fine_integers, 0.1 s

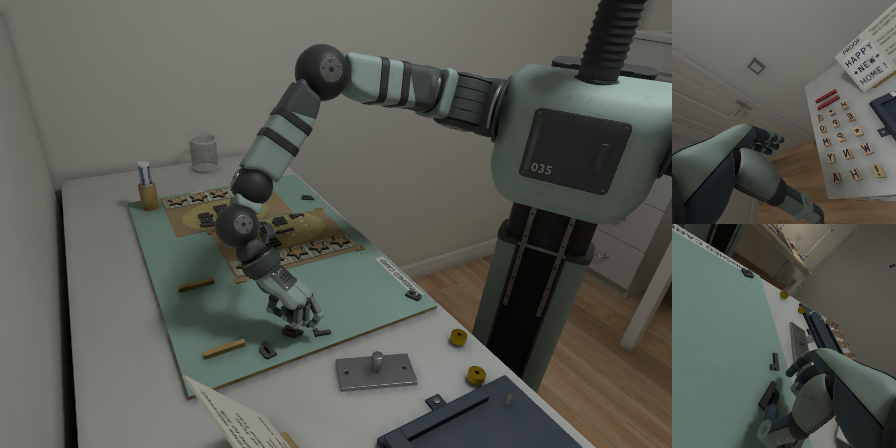R 472 -329 31, -1 0 -100, -11 99 0, 28, tips 13 11 91, 13 67 91, 6 36 62, -8 34 55. L 504 295 347, 0 0 -100, -100 0 0, 81, tips 13 10 103, 18 -89 104, 3 -89 105, -11 -90 102. Base. Camera 957 21 584, -75 -43 -50, -52 85 5
47250,-32885,3120,1699,-31320,-21,2775,1319,1136,9082,1301,6711,9142,563,3630,6236,-803,3400,5537,50440,29467,34671,22201,-22201,-20,8060,1262,1029,10332,1774,-8898,10427,337,-8947,10526,-1055,-9014,10208,0,0,0

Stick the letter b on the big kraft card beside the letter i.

47265,-32871,2643,1697,-31320,-21,2744,1309,1116,9078,1340,6706,9187,563,3636,6184,-803,3399,5547,50441,29443,34677,22209,-22208,-19,8060,1260,1028,10332,1774,-8898,10427,337,-8947,10526,-1056,-9014,10208,-3,3,2
